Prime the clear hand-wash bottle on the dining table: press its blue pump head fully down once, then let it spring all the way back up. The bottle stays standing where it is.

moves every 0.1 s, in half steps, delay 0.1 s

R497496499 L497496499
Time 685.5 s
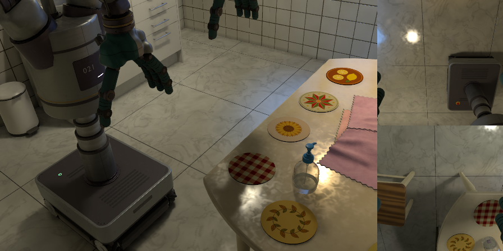C536 R443653498500600500563500578202t500381732i537616735m500616735r463616735e359499530 L527639610500600500438500422202t500620732i537383734m500383734r463383734e452493670

Rt500512505i500494503m500494503r500494503
Rt500550516i500470511m500470511r500470511 L498496501
R498498501t500603513i500435516m500435516r500435516
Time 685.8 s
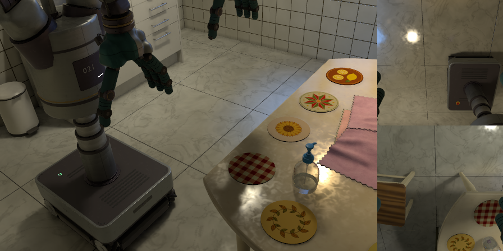C536 R443653498500600500563500578200t500386734i537614736m500614736r463614736e359499530 L527639610500600500438500422202t500620732i537383734m500383734r463383734e452493670

Rt500643490i500421512m500421512r500421512
Rt500641462i500428504m500428504r500428504
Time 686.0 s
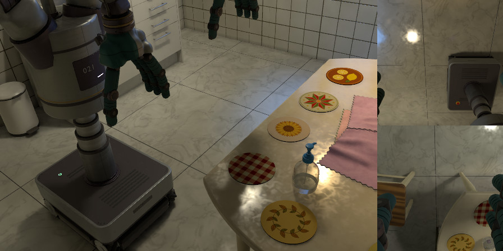C536 R443653498499600500563500578104t500443749i537575748m500575748r463575748e359499530 L527639610500600500438500422202t500620732i537383734m500383734r463383734e452493670

Ri500457499m500457499r500457499
Rt500541477i500489500m500489500r500489500
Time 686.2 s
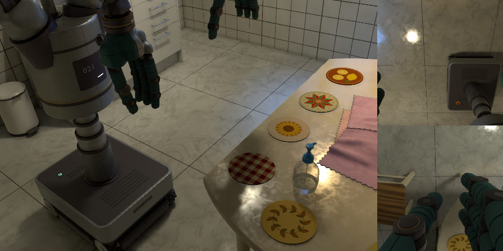C536 R443653498499600500563500578000t500512739i537538751m500538751r463538751e359499530 L527639610500600500438500422202t500620732i537383734m500383734r463383734e452493670

Rt500517489i500498499m500485498r500498499
Rt500509492i500492487m500462484r500492487
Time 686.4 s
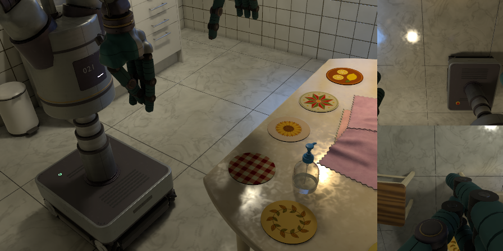C536 R443653498500600500563500578000t500531730i537524750m500551753r463524750e359499530 L527639610500600500438500422202t500620732i537383734m500383734r463383734e452493670

Rt500488498i500487459m500461458r500487459
Rt500473500i500496433m500470431r500496433
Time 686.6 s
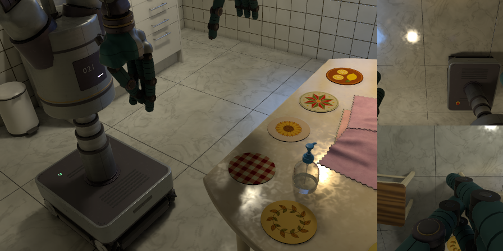C536 R443653498499600500563500578000t500529730i537514743m500545749r463514743e359499530 L527639610500600500438500422202t500620732i537383734m500383734r463383734e452493670

Rt500471503i500507439m500470433r500507439
Rt500473508i500510469m500472447r500510469
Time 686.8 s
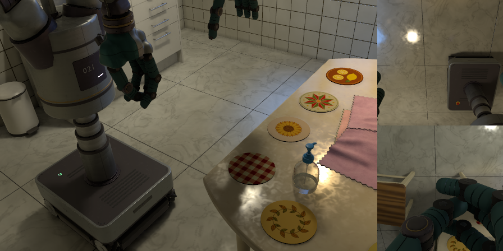C536 R443653498500600500563500578000t500528719i537507696m500548725r463507696e359499530 L527639610500600500438500422202t500620732i537383734m500383734r463383734e452493670

Rt500490502i500506488m500486472r500506488
Rt500491501i500504496m500502494r500504496
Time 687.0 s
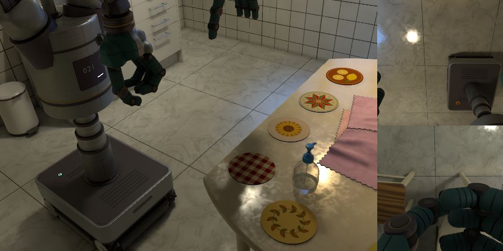C536 R443653498500600500563500578000t500505729i537515678m500519681r463515678e359499530 L527639610500600500438500422202t500620732i537383734m500383734r463383734e452493670

Rm500501494
R510498500498500497500t500494503m500499494
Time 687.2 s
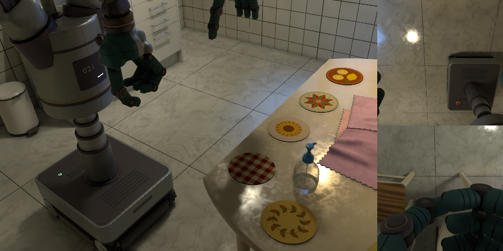C536 R443653498500600500563500578000t500503729i537516674m500521679r463516674e359499530 L527639610500600500438500422202t500620732i537383734m500383734r463383734e452493670

R532502498496498493500
R562506494493496490500m500499498
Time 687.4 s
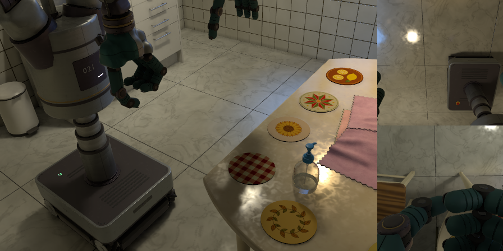C536 R444653498500600500563500578000t500499730i537518674m500520675r463518674e359499530 L527639610500600500438500422202t500620732i537383734m500383734r463383734e452493670

R586510492491496487500m500499499
R600514490489494483500t500501501
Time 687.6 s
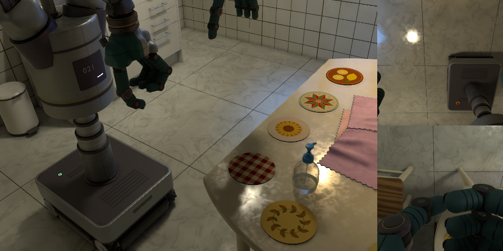C536 R452654497504600497561500579000t500498731i537518674m500520674r463518674e364502530 L527639610500600500438500422202t500620732i537383734m500383734r463383734e452493670

R606514489488494479500m500499500
R606514489488494479500m500498500
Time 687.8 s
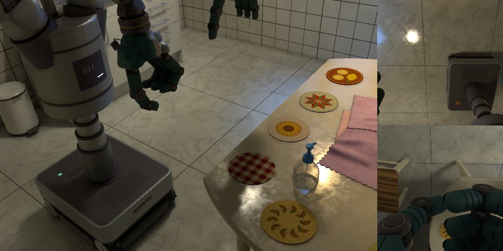C536 R464656495510599494560499580000t500499732i537518674m500519674r463518674e370505530 L527639610500600500438500422202t500620732i537383734m500383734r463383734e452493670

R604514490488494479500t500501500
R604514490487494477500
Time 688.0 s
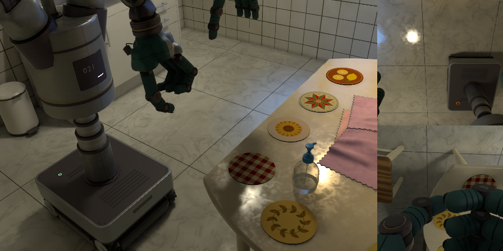C536 R475658494516598491558498581000t500499732i537518674m500518674r463518674e375508530 L527639610500600500438500422202t500620732i537383734m500383734r463383734e452493670

R604516490487494477500
R603516488485494478500
